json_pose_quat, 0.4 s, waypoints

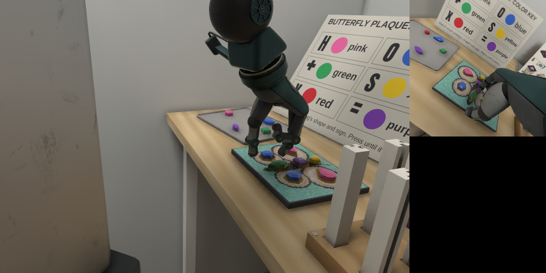R 313 -153 52, 4 18 -98, 65 -75 -11, 25, tips 15 19 124, 15 75 125, 7 44 74. Base. Camera -175 -226 262, 87 33 -37, 37 -93 3
{"arm": {"position": [0.313, -0.153, 0.052], "rotation": [0.078, -0.934, -0.345, -0.050], "gripper": 0.025, "thumb": [0.015, 0.019, 0.124], "index": [0.015, 0.075, 0.125], "middle": [0.007, 0.044, 0.074]}, "base": [0.000, 0.000, 0.000]}

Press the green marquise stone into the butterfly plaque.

{"arm": {"position": [0.309, -0.150, 0.051], "rotation": [0.089, -0.935, -0.341, -0.047], "thumb": [0.015, 0.020, 0.124]}}
